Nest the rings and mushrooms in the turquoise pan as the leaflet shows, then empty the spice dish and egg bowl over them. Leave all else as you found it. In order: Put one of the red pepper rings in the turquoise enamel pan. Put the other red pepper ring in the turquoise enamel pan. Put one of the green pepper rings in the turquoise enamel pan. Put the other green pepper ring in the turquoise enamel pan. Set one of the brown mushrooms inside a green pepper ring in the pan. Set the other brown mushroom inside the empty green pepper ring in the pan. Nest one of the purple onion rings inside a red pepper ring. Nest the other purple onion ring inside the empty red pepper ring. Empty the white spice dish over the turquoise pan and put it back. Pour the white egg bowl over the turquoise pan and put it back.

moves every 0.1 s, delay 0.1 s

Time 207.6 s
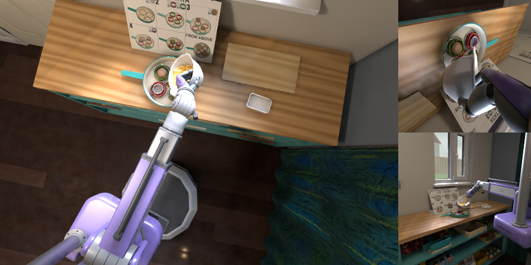C585 R491730328560547565423556531000t516541621i520554621m504553623r486555620l473550606e471690267

R499498499500500499500
hold
R500498498501500499500
R499497498
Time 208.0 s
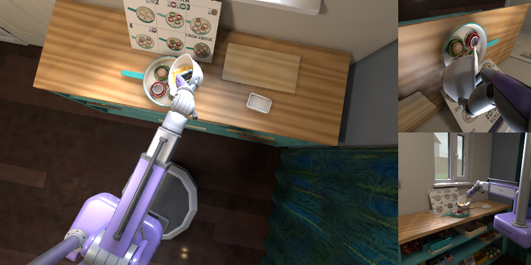C585 R491730328561547565424557530000t516541621i520554621m504553623r487554620l473550606e470689267

hold
R499498499500500500500t503531482
hold
R499498499500500499500
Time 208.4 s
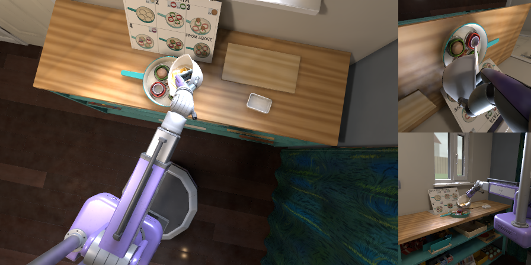C585 R490730328561546565425558530000t516541621i520554621m504553623r487554620l473550606e469689267

hold
R499498498
R499498498501500500500
hold
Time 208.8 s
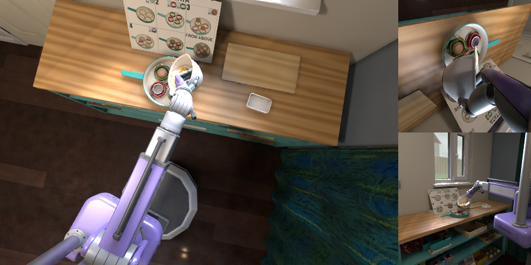C585 R490730328562545564425559530000t516541621i520554621m504553623r487554620l473550606e469689267

R499498498500500499500
hold
hold
hold
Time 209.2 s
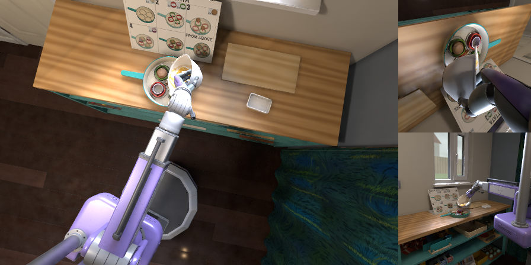C585 R490730328563544564426561530000t516541621i520554621m504553623r487554620l473550606e468689267

hold
hold
hold
hold
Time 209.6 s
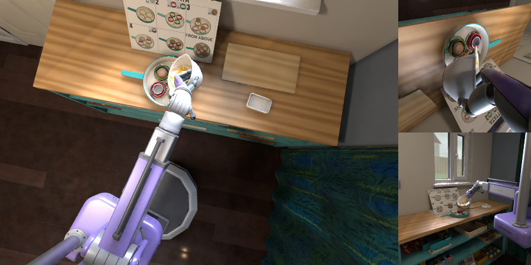C585 R490730328563544564426561530000t516541621i520554621m504553623r487554620l473550606e468689267

hold
hold
hold
Rt502531482m501485492r500495498
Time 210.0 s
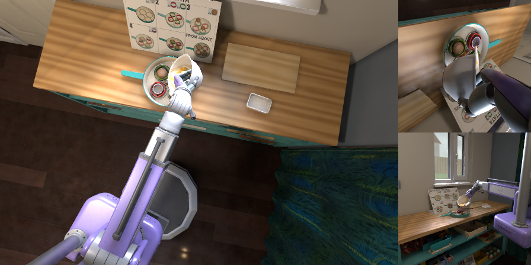C585 R490730328563544564426561530000t516541621i520554621m504553623r487554620l473550606e468689267

hold
hold
Rm499486492
hold
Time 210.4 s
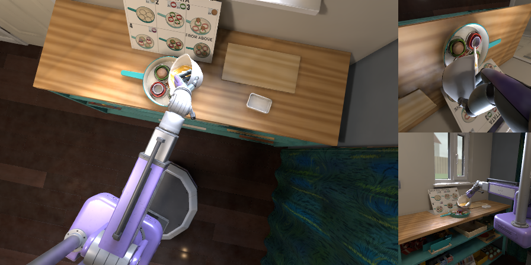C585 R490730328563544564426561530000t516541621i520554621m506553623r486555620l473550606e468689267

hold
Rm498487493
hold
hold
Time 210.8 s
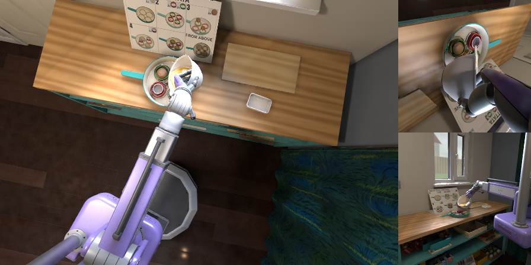C585 R490730328563544564426561530000t516541621i520554621m507553623r486555620l473550606e468689267

hold
Ri500490497r502492497
hold
hold
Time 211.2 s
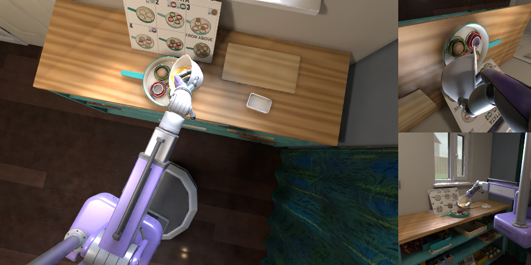C585 R490730328563544564426561530000t516541621i521554621m509553623r486555620l473550606e468689267

hold
hold
Ri499492497r502491496
hold
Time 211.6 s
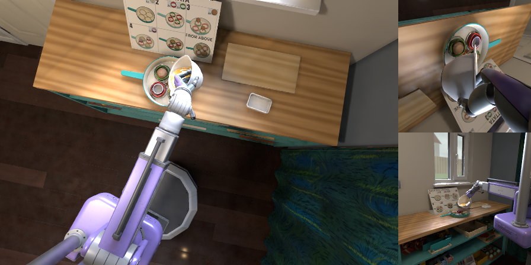C585 R490730328563544564426561530000t516541621i521553621m509553623r487555620l473550606e468689267

hold
hold
hold
Ri500491497m497486493r501492497
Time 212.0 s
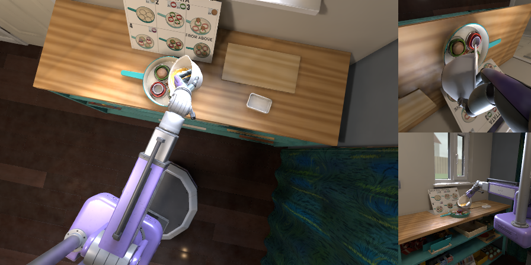C585 R490730328563544564426561530000t516541621i521553621m509553623r487555620l473550606e468689267

hold
hold
hold
hold
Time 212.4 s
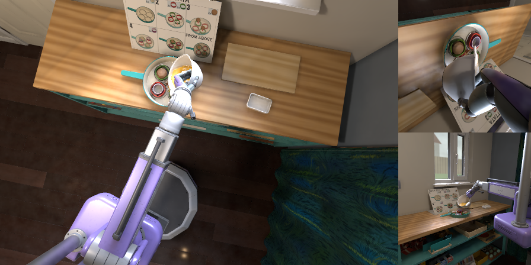C585 R490730328563544564426561530000t515541622i522553621m501552623r487553620l473550606e468689267

Rt503532481i499492497m504486492
hold
hold
hold
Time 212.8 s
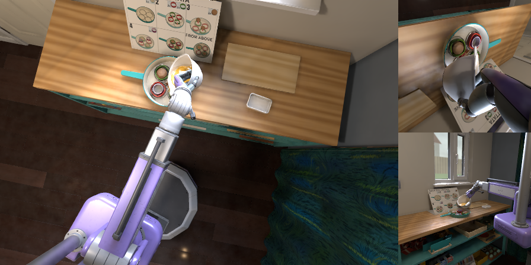C585 R490730328563544564426561530000t515541622i522553621m503552623r487553620l473550606e468689267

hold
hold
hold
hold
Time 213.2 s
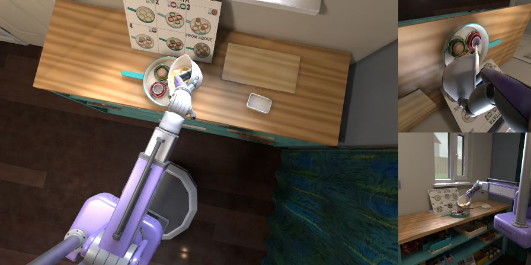C585 R490730328563544564426561530000t515540622i522554621m503552623r487553620l473550606e468689267

hold
hold
hold
hold
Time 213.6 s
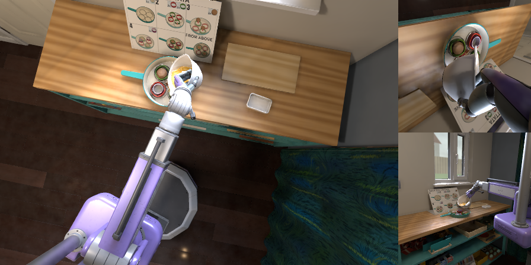C585 R490730328563544564426561530000t515541622i522554621m503552623r487553620l473550606e468689267

hold
hold
Rm502485491r501494497
hold
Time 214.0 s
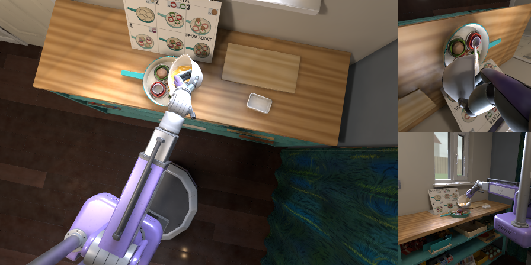C585 R490730328563544564426561530000t515541622i522553621m503552623r487554620l473550606e468689267

hold
hold
hold
hold
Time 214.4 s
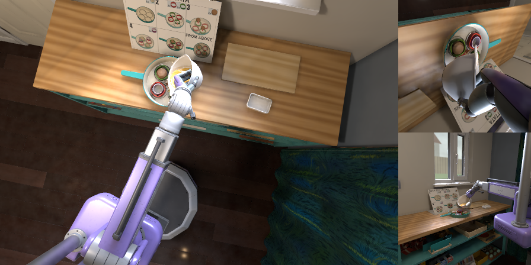C585 R490730328563544564426561530000t516541622i522554621m504552623r487554619l473550606e468689267

hold
hold
hold
hold
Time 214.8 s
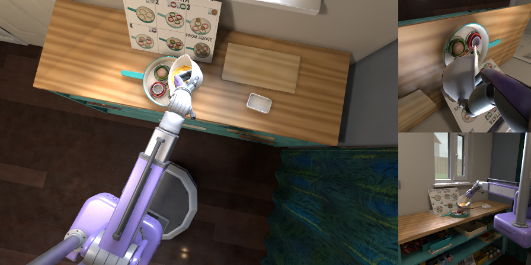C585 R490730328563544564426561530000t516541622i522553621m504553623r487554619l473550606e468689267

hold
hold
hold
hold
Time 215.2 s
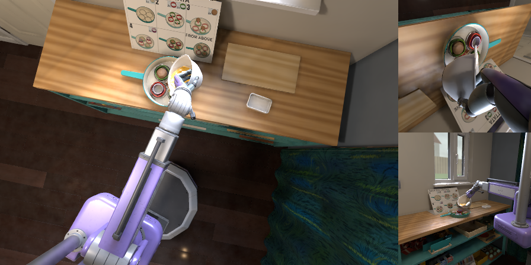C585 R490730328563544564426561530000t516541622i522553621m504553623r487554619l473550606e468689267

hold
hold
hold
Rt504532481i498491497r501495498
